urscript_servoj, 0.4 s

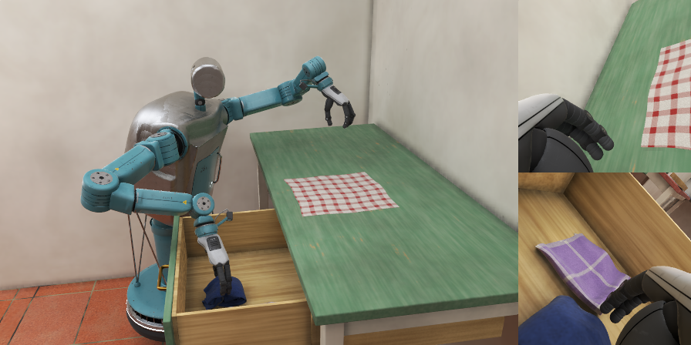R joints 119 99 -120 133 35 -75 97, 439 -477 676, 0 0 -100, 65 -76 -1, 75, tips 15 2 124, 21 92 126, 4 91 125. L joints 121 37 -66 92 74 -91 38, 651 168 972, 1 0 -100, -97 25 0, 46, tips 15 -16 124, 21 -77 125, 4 -77 125. Torso joints 81. Base. Camera 934 -1483 1451, -32 87 -37, 94 32 -4
servoj([2.0754, 1.7321, -2.1000, 2.3161, 0.6061, -1.3041, 1.6859]) # right
rq_move(56) # right
set_thumb([0.015, 0.002, 0.124]) # right
set_index([0.021, 0.092, 0.126]) # right
set_middle([0.004, 0.091, 0.125]) # right
servoj([2.1069, 0.6415, -1.1440, 1.6022, 1.2924, -1.5843, 0.6546]) # left
rq_move(133) # left
set_thumb([0.015, -0.016, 0.124]) # left
set_index([0.021, -0.077, 0.125]) # left
set_middle([0.004, -0.077, 0.125]) # left
set_torso([0.081])
set_base([0.000, 0.000, 0.0000])

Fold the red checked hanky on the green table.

servoj([2.1367, 1.7887, -1.9185, 2.3766, 0.7805, -1.4414, 1.5400]) # right
set_thumb([0.015, 0.002, 0.125]) # right
set_middle([0.004, 0.092, 0.125]) # right
set_base([0.000, 0.000, -0.0003])
